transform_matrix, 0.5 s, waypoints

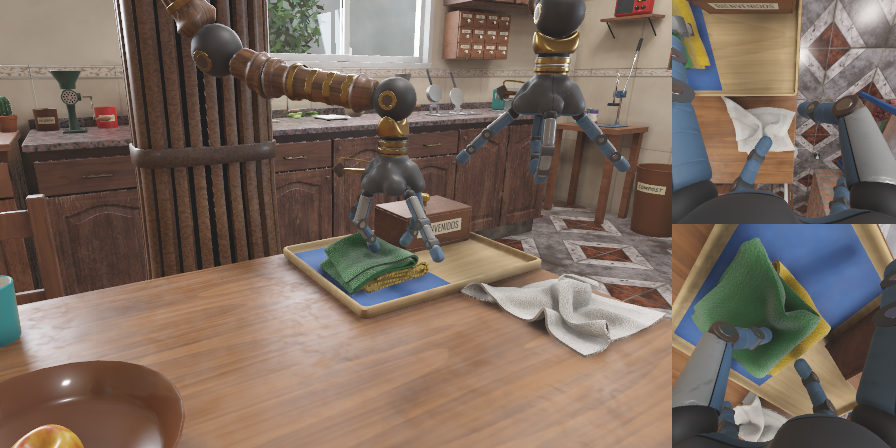R 435 231 64, 0 0 -100, 0 100 0, 54, tips 0 -37 179, 146 0 158, 0 37 179, -146 0 158. L 575 478 212, 0 -1 -100, -71 71 0, 61, tips 0 41 179, 146 0 158, 0 -40 179, -146 0 157. Base. Camera 1167 -307 389, -83 47 -30, 49 87 0
right matrix: -1.000 -0.002 0.003 0.435 -0.002 1.000 0.002 0.231 -0.003 0.002 -1.000 0.064; gripper: 0.054; thumb: 0.000 -0.037 0.179; index: 0.146 0.000 0.158; middle: 0.000 0.037 0.179; ring: -0.146 0.000 0.158
left matrix: -0.706 -0.708 -0.003 0.575 -0.708 0.706 -0.005 0.478 0.006 -0.002 -1.000 0.212; gripper: 0.061; thumb: 0.000 0.041 0.179; index: 0.146 0.000 0.158; middle: 0.000 -0.040 0.179; ring: -0.146 0.000 0.157
base: 0.000 0.000 0.000

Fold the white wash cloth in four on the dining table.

right matrix: -1.000 -0.009 0.002 0.436 -0.009 1.000 0.005 0.233 -0.002 0.004 -1.000 0.088; gripper: 0.055; middle: 0.000 0.038 0.179
left matrix: -0.699 -0.715 -0.001 0.575 -0.715 0.699 -0.003 0.478 0.002 -0.001 -1.000 0.212; thumb: 0.000 0.040 0.179; index: 0.146 0.000 0.157; middle: 0.000 -0.041 0.179; ring: -0.146 0.000 0.158
